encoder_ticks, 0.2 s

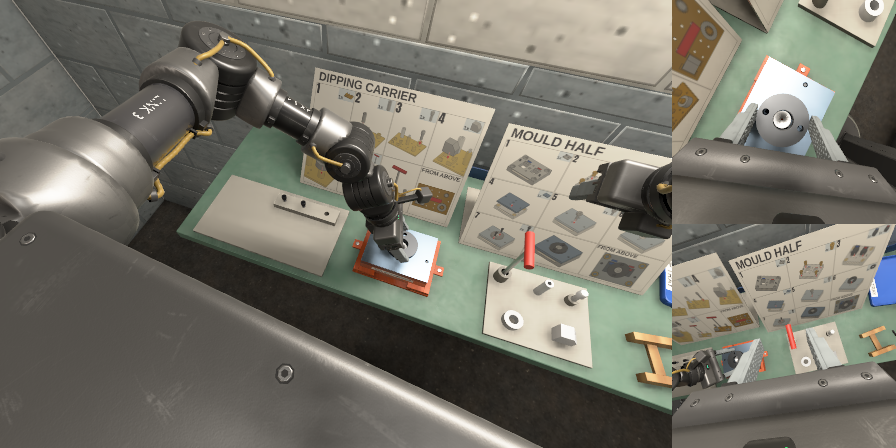R joints 121 29 -116 136 -71 -22 11, 511 -201 364, 57 3 -82, 6 -100 0, 60. L joints 79 20 -117 98 -33 -16 -92, 496 38 82, 15 -43 -89, -95 -32 0, 71. Torso joints 909. Base. Head 25 58. Camera 113 28 730, 48 22 -85, 42 -91 0
3428,2375,733,3593,1246,1797,2174,60,2945,2278,718,3166,1678,1870,1000,71,909,0,0,2048,2330,2711

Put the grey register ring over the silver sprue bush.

3428,2375,733,3594,1246,1797,2175,60,2946,2279,719,3168,1678,1869,1001,59,910,0,0,2048,2328,2711
